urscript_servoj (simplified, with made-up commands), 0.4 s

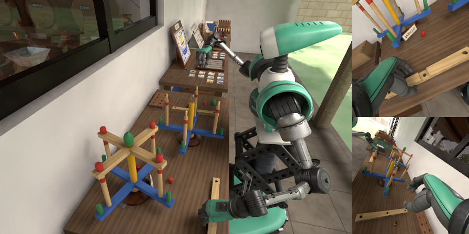R joints 25 64 16 107 119 -90 -32, 408 -301 318, 2 38 -93, 44 83 35, 33, tips 15 23 125, 24 71 125, 6 71 125, -10 40 66, -21 39 59. L joints -29 24 60 114 73 -81 -32, 253 519 34, 0 -17 -98, -100 1 0, 43, tips 15 -18 124, 21 -75 125, 4 -76 125, -12 -76 121, -27 -78 109. Torso joints 248. Base. Camera 317 978 774, 17 -81 -56, -98 -22 2
right: servoj([0.4427, 1.1184, 0.2712, 1.8592, 2.0703, -1.5744, -0.5586])
right: rq_move(166)
right: set_thumb([0.015, 0.023, 0.125])
right: set_index([0.024, 0.071, 0.125])
right: set_middle([0.006, 0.071, 0.125])
right: set_ring([-0.010, 0.040, 0.066])
right: set_little([-0.021, 0.039, 0.059])
left: servoj([-0.5097, 0.4112, 1.0530, 1.9826, 1.2763, -1.4176, -0.5541])
left: rq_move(142)
left: set_thumb([0.015, -0.018, 0.124])
left: set_index([0.021, -0.075, 0.125])
left: set_middle([0.004, -0.076, 0.125])
left: set_ring([-0.012, -0.076, 0.121])
left: set_little([-0.027, -0.078, 0.109])
set_torso([0.248])
set_base([0.000, 0.000, 0.0000])

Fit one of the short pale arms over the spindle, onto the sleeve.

right: servoj([0.4433, 1.1184, 0.2703, 1.8590, 2.0702, -1.5742, -0.5586])
right: rq_move(167)
left: servoj([-0.5068, 0.3968, 1.0272, 1.9621, 1.2580, -1.3901, -0.5800])
left: rq_move(169)
left: set_thumb([0.015, -0.020, 0.125])
left: set_index([0.021, -0.073, 0.126])
left: set_middle([0.004, -0.074, 0.126])
left: set_ring([-0.012, -0.074, 0.121])
left: set_little([-0.027, -0.076, 0.109])
